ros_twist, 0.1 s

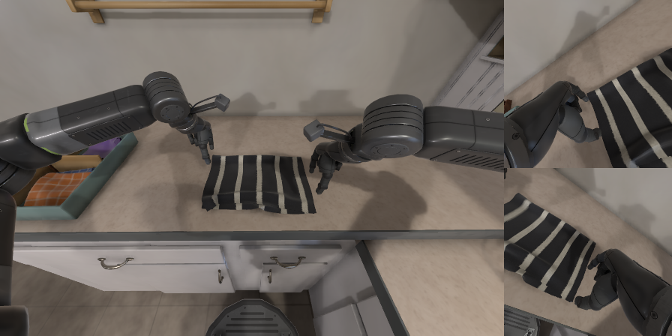R 394 -169 106, -9 11 -99, 99 -5 -10, 43, tips 15 7 125, 15 86 126, 7 43 75, -10 40 66, -21 39 60. L 503 133 107, -9 -11 -99, -99 -5 10, 42, tips 15 -7 124, 15 -86 125, 7 -44 74, -10 -40 66, -21 -39 60. Base. Head 0 42. Camera 91 0 436, 72 0 -69, 0 -100 0

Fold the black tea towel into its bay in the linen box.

right_twist: {linear: {x: 0.009, y: 0.025, z: -0.001}, angular: {x: -0.04, y: -0.09, z: 0.55}}
right_gripper: {position: 0.043}
right_thumb: {thumb_x: 0.000, thumb_y: 0.000, thumb_z: 0.000}
right_index: {index_x: 0.000, index_y: 0.000, index_z: 0.000}
right_middle: {middle_x: 0.000, middle_y: 0.000, middle_z: 0.000}
right_ring: {ring_x: 0.000, ring_y: 0.000, ring_z: 0.000}
right_little: {little_x: 0.000, little_y: 0.000, little_z: 0.000}
left_twist: {linear: {x: 0.048, y: -0.037, z: -0.005}, angular: {x: 0.08, y: -0.11, z: -0.51}}
left_gripper: {position: 0.044}
left_thumb: {thumb_x: 0.000, thumb_y: 0.000, thumb_z: 0.000}
left_index: {index_x: 0.000, index_y: 0.000, index_z: 0.000}
left_middle: {middle_x: 0.000, middle_y: 0.000, middle_z: 0.000}
left_ring: {ring_x: 0.000, ring_y: 0.000, ring_z: 0.000}
left_little: {little_x: 0.000, little_y: 0.000, little_z: 0.000}
cmd_vel: {linear: {x: 0.000, y: 0.000}, angular: {z: 0.00}}
head: {pan: 0.00, tilt: 0.00}
